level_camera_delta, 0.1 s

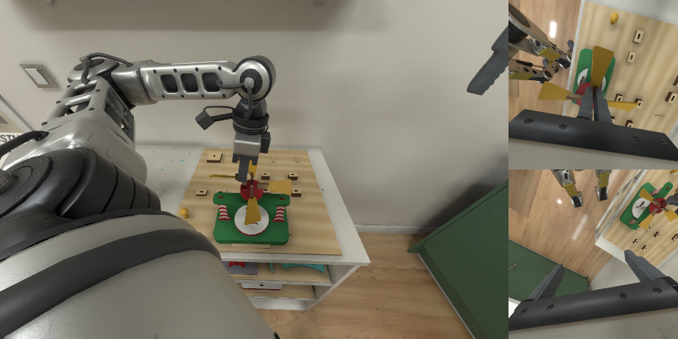R 232 36 110, 0 100 0, -69 0 72, 110. L -28 280 292, -14 99 -6, 2 7 100, 5. Base. Head 46 42. Camera 498, 0 67 74, 100 0 0

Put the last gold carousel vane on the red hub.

R500500500 L501500500501499500495 B500500500 E500500
